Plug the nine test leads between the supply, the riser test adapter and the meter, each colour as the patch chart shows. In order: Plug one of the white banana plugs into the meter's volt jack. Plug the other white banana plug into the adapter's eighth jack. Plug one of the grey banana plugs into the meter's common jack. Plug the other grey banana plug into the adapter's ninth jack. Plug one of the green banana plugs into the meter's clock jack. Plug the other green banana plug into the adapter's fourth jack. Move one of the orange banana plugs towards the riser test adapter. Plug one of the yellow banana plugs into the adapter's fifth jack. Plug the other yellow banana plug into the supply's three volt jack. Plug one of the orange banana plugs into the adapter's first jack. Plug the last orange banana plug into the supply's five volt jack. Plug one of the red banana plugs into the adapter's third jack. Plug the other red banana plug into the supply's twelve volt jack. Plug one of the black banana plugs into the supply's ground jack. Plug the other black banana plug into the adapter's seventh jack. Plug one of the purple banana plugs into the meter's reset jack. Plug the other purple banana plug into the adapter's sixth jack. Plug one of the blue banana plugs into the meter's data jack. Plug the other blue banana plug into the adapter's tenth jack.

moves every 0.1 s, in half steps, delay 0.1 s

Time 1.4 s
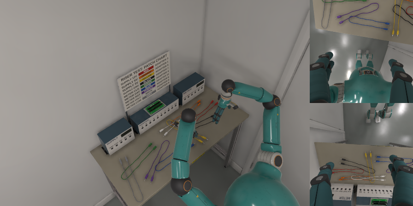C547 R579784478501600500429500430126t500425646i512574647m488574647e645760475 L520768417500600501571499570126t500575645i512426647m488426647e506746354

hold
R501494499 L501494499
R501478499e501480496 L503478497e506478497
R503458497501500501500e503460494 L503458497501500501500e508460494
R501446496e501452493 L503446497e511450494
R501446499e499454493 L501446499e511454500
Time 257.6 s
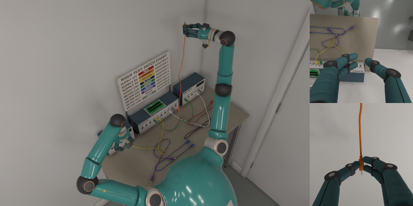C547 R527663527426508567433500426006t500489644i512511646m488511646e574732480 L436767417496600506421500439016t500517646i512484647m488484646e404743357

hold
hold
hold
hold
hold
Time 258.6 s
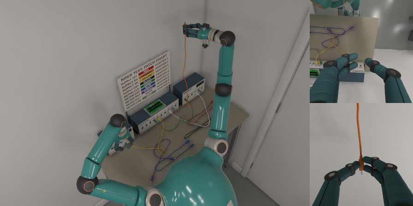C547 R527663527426508567433500426006t500489644i512511646m488511646e574732480 L436767417496600506421500439016t500517646i512484647m488484646e404743357

hold
hold
hold
hold
hold
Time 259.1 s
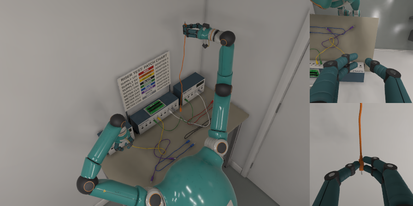C547 R527663527426508567433500426006t500489644i512511646m488511646e574732480 L436767417496600506421500439016t500517646i512484647m488484646e404743357

hold
hold
hold
hold
hold
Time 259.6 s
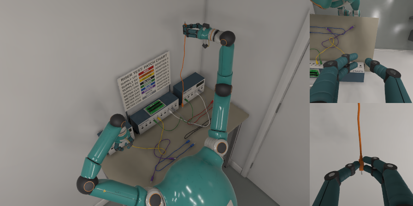C547 R527663527426508567433500426006t500489644i512511646m488511646e574732480 L436767417496600506421500439016t500517646i512484647m488484646e404743357

hold
hold
hold
hold
hold
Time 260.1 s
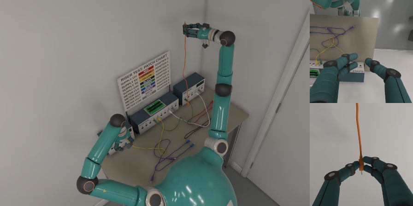C547 R527663527426508567433500426006t500489644i512511646m488511646e574732480 L436767417496600506421500439016t500517646i512484647m488484646e404743357

hold
hold
hold
hold
hold
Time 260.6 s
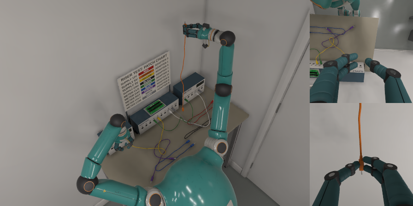C547 R527663527426508567433500426006t500489644i512511646m488511646e574732480 L436767417496600506421500439016t500517646i512484647m488484646e404743357

hold
hold
hold
hold
R462502456
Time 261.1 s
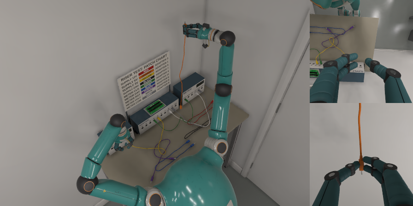C547 R527663527426508567433500426006t500489644i512511646m488511646e574732480 L436767417496600506421500439016t500517646i512484647m488484646e404743357

R422504412
R403506395498500498500
R403510395496500496500
R407514398e459478482
R409520400496500496500
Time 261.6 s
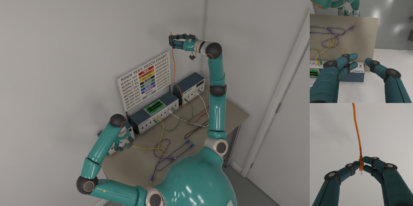C547 R503665501427510567432500426006t500489644i512511646m488511646e565729479 L436767417496600506421500439016t500517646i512484647m488484646e404743357

R409524398496500494500
R407528398496498494500
R405530397494498494500
R407536398492500494500
R409540398492500494500e437480445
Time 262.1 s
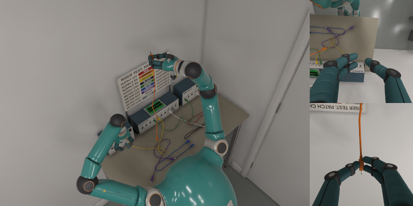C547 R477673473428518567432500426006t500489644i512511646m488511646e547723469 L436767417496600506421500439016t500517646i512484647m488484646e404743357

R407542400492498492500e437482439
R407548400492498490500
R414554406490500490500
R447570441490500490500
R483584483489500487500
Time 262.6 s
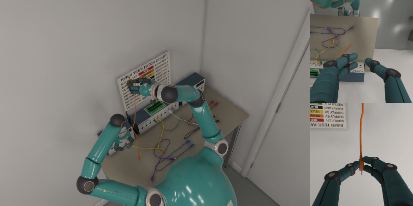C547 R455688448430529565432500426006t500489644i512511646m488511646e530721455 L436767417496600506421500439016t500517646i512484647m488484646e404743357

R504602510485500483500
R509612518481502481500e495530554
R511616525477506477500e512524551
R515614531473508473500e524516545
R520612539471508471500e532514542
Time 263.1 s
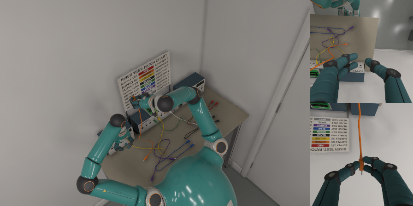C547 R457719453440553560430500429006t500489644i512511646m488511646e531728468 L436767417496600506421500439016t500517646i512484647m488484646e404743357

R524610545469510471500e530518543
R522610547467510470500e526524543
R520608545467510470500e522528545
R520612545469510473500e522532545
R516612543471508477500e520536545
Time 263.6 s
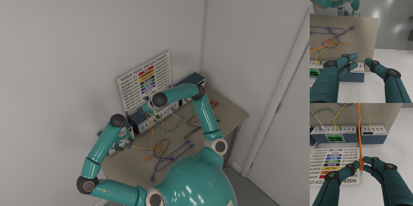C547 R464751465463582544423500436006t500489644i512511646m488511646e539735481 L436767417496600506421500439016t500517646i512484647m488484646e404743357

R510616543473506479500e510548549
R504616538477504481500e512542541
R498618534481502483500e512540535
R497618532483500485500e504550536
R497618532483500487500e498558538 Le504496496
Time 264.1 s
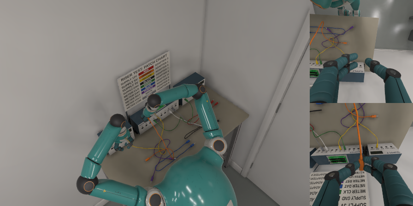C547 R466784475480594527421500439006t500489644i512511646m488511646e542747492 L436767417496600506421500439016t500517646i512484647m488484646e404743357

R496618534481500487500e496560536
R495618532483500487500
R495620532483500487500
R492620534483500487500
R490616538484500489500
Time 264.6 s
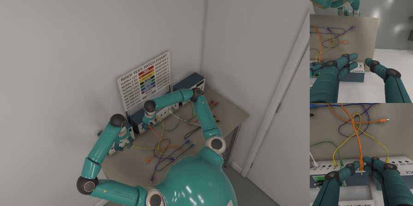C547 R465814482491599512421500439006t500489644i512511646m488511646e540761500 L436767417496600506421500439016t500517646i512484647m488484646e405742356

R482608541488500491500
R474596543490500494500
R472576539494500496500
R474556533
R481536525500500500500
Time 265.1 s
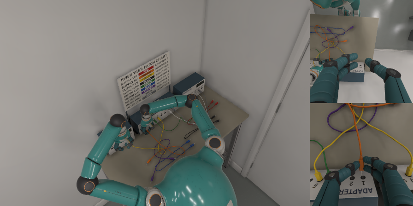C547 R459840493498600502421500439006t500489644i512511646m488511646e535778503 L436767417496600506421500439016t500517646i512484647m488484646e405742356

R487522517
R494510510
hold
R500500500
hold
hold
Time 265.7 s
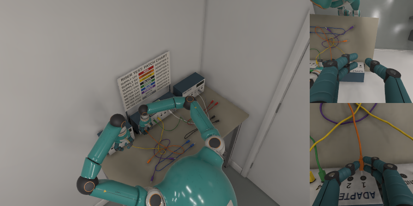C547 R457844496498600502421500439006t500489644i512511646m488511646e532782503 L436767417496600506421500439016t500517646i512484647m488484646e405742356

R496500502502498500500
R492502504
R490502506500498500500
R492500510
R492498510
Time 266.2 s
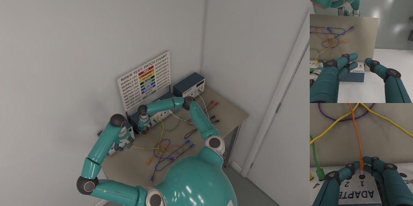C547 R455844498498600502422500438006t500489644i512511646m488511646e531783502 L436767417496600506421500439016t500517646i512484647m488484646e405742356

R492500510
R491500512
R491500512
R489500514
R487500515
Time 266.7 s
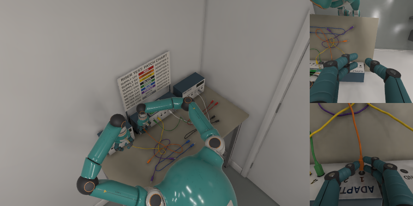C547 R454844500498600502422500438006t500489644i512511646m488511646e529783502 L436767417496600506421500439016t500517646i512484647m488484646e405742356

R487500517500498502500
R487500519
R485500521502502502500
R485500519500504500500
R485500519502502502500
